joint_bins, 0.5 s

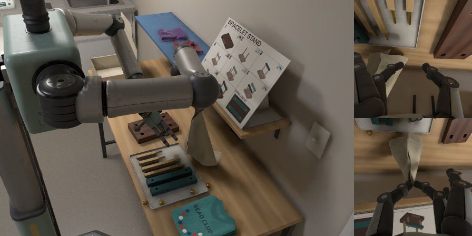R joints 88 13 -98 94 -68 -26 70, 591 43 310, 42 15 -89, -15 98 10, 0, tips 0 -9 144, 23 77 145, 0 8 145, -23 77 145. L joints 74 37 -124 112 -30 -59 54, 493 157 132, 58 0 -82, 0 100 0, 39, tips 0 29 145, 23 -103 129, 0 -28 146, -23 -103 129. Torso joints 937. Base. Camera 58 -930 1113, 33 72 -61, 92 -39 3

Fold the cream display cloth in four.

129 127 129 128 127 129 129 0 128 128 128 128 128 128 128 128 128 128 128 128 128 128 128 128 128 128 128 80 128 128 128 128 128 128 128 128 128 128 128 128 128 128 128 128
